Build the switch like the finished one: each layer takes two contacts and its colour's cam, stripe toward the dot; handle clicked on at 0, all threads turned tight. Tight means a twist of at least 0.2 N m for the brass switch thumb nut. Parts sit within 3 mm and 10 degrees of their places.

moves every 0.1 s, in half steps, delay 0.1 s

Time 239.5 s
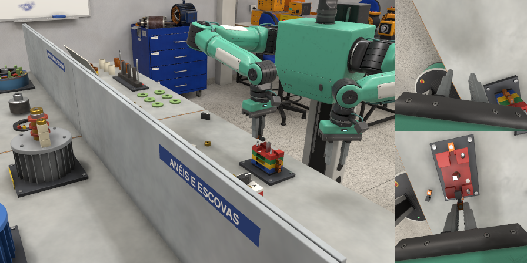C524 R554628533500600500415500447011e508557612 L607632493500600500400500500032e697554485

R499500502
R499508502
R501516503 L500496504
R501524503
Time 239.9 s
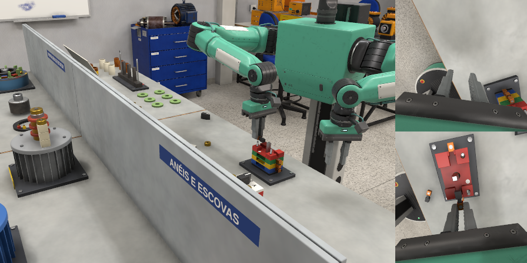C524 R554630533500600500415500447011e508558612 L607632493500600500400500500032e697554485

R499526502
R499522502
R501512503500500500512
R501504503
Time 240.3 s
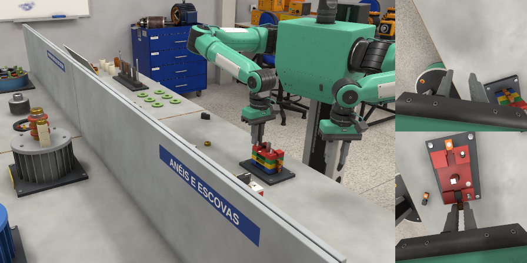C524 R554635533500600500415500447014e508561612 L607632493500600500400500500032e696554485

R501500503
hold
R501494503
R498478503
R492464509
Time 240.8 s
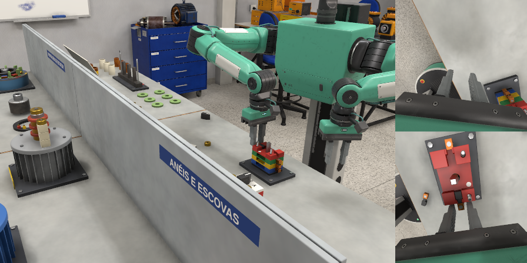C524 R554635533500600500415500447023e508560612 L607632493500600500400500500032e696554485

R470462528498496499500e479478532 L501498503
R445470548498490499500e464480555
R419482567500480500500
R405496577500470500504
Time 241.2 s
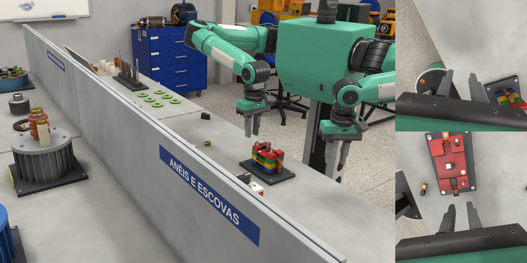C524 R545628539500600499418500443023e501556623 L607632493500600500400500500032e696554485

R400506581500462500500
R399508582500456500505 L501496503
R400510581502454501500 L497488508
R400510581502454501504e471508596 L492480516
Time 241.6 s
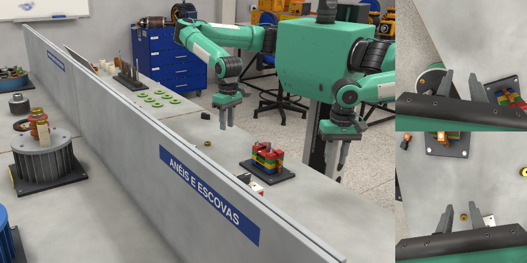C524 R524629556500600499438500422031e491559645 L607632493500600500400500500032e696554485

R400510581500454500500e478508593 L481480533
R400508581500454500504e482510598 L471486553
R399510582500452500500 L460498569
R400510581500454500504 L455508580e420476491
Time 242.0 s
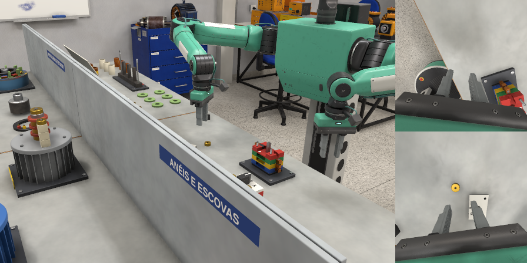C524 R503631573501600500468500405039e487561667 L602628501500600500400500500032e688550484

R400510581501454503500 L450514584
R402508582501454503500 L450516584
R400508581499452502500e504510567 L453520584
R400508581500452500500e507508562 L453520584e401492502
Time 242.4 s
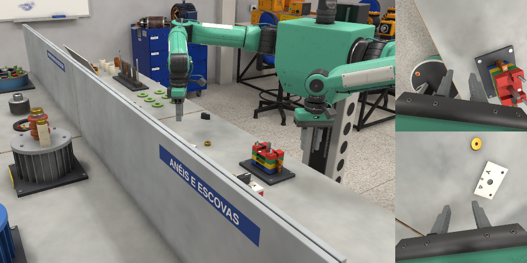C524 R481634591500600500502500400043e487564684 L591632519501600500400501500032e669547483

R400508581502454501500e507510555 L454522582e397494507
R404512578501456503500e507512545 L454524578e404498509
R410520573501460503500e506514535 L462530566
R423524564500470500500e506514528 L472530551
